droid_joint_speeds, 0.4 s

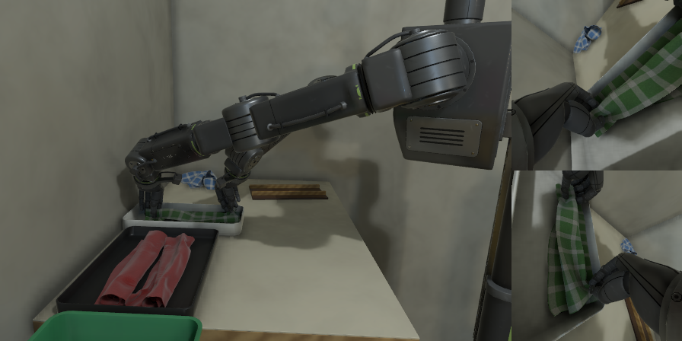R joints 81 -11 -117 63 56 -81 97, 543 64 35, -7 -25 -96, 97 -26 -1, 0, tips 14 37 103, 17 48 106, 3 44 104, -11 41 103, -23 42 92. L joints 70 10 -83 11 118 -49 -73, 701 189 19, 8 6 -99, -59 80 0, 2, tips 14 -35 101, 18 -48 103, 4 -50 104, -11 -50 102, -23 -51 92. Torso joints 785. Base. Camera -30 826 373, 53 -82 -24, -84 -55 2

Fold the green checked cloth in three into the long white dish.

[0.00, 0.00, 0.00, 0.01, 0.00, 0.00, 0.00, 1.00, 0.000, 0.000, 0.000, 0.000, 0.000, 0.000, 0.000, 0.000, 0.000, 0.000, 0.000, 0.000, 0.000, 0.000, 0.000, 0.00, 0.15, -0.09, 0.29, -0.02, 0.07, 0.16, 0.99, 0.001, -0.016, -0.006, -0.002, 0.013, -0.002, 0.000, 0.007, -0.001, 0.000, 0.007, 0.000, -0.001, 0.007, 0.000, -0.001, 0.000, 0.000, 0.000]
